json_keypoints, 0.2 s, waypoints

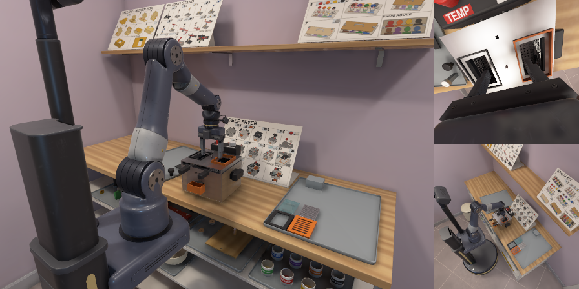R 478 49 175, 0 -1 -100, 8 -100 0, 78. Base. Camera -376 -580 563, 78 55 -31, 57 -82 0
{"arm": {"points": [478.4, 49.5, 295.3, 474.6, 97.6, 175.1, 482.1, 0.2, 175.6]}, "base": [0.0, 0.0, 0.000]}

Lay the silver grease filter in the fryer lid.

{"arm": {"points": [479.4, 36.2, 362.1, 476.3, 79.3, 241.8, 483.0, -8.1, 242.3]}, "base": [0.0, 0.3, 0.000]}
